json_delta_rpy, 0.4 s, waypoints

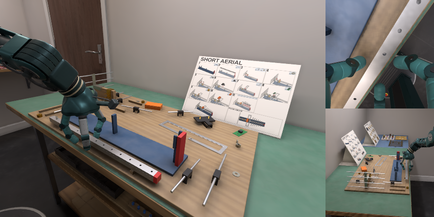R 330 -383 38, 0 0 -100, -100 0 0, 48, tips 0 -32 152, 28 16 152, -28 16 152. Base. Camera 110 -785 315, 78 49 -38, 55 -83 5

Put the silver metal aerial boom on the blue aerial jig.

{"arm": {"rotation": {"roll": 0.0, "pitch": 0.0, "yaw": 0.6}, "grip": 0.22, "thumb": {"thumb_x": 0.0, "thumb_y": 8.8, "thumb_z": 0.0}, "index": {"index_x": -6.8, "index_y": -3.6, "index_z": 0.0}, "middle": {"middle_x": 6.8, "middle_y": -3.6, "middle_z": 0.0}}, "base": {"forward": -0.3, "left": 0.0, "turn_left": 0.0}}
